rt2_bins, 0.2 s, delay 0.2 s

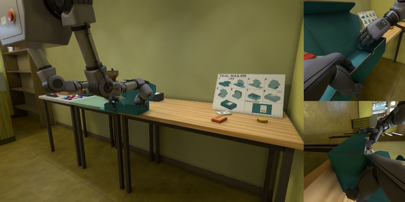R 593 -114 821, 75 5 -66, -6 100 1, 44, tips 15 17 124, 23 77 126, 5 77 125, -13 77 122, -34 77 109. L 497 72 806, -12 -37 -92, -90 43 -6, 22, tips 17 -26 125, 22 -63 125, 5 -63 125, -14 -78 124, -31 -59 109. Base. Camera -335 -777 1110, 83 52 -21, 53 -85 -2

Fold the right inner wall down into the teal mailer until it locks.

0 128 128 124 127 127 128 139 128 128 128 128 128 128 128 128 128 128 128 128 128 128 128 128 128 128 128 128 128 237 128 128 128 128 128 128 128 128 128 128 128 128 128 128 128 128 128 128
